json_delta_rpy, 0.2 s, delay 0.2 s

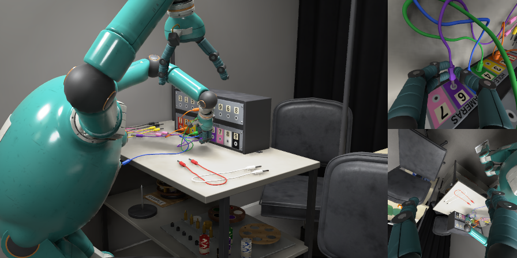R 280 -402 392, 25 25 -94, -83 55 -7, 126, tips 0 -75 146, 12 74 147, -12 74 147. L 554 314 44, 10 59 -80, -16 80 58, 6, tips 0 10 144, 12 -12 146, -12 -12 146. Base. Camera -17 -1315 490, 30 92 -23, 95 -31 0

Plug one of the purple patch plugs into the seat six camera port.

{"left": {"position": {"x": 2.3, "y": 1.5, "z": -0.4}, "rotation": {"roll": -1.3, "pitch": 4.9, "yaw": 3.2}, "grip": 0.00}}
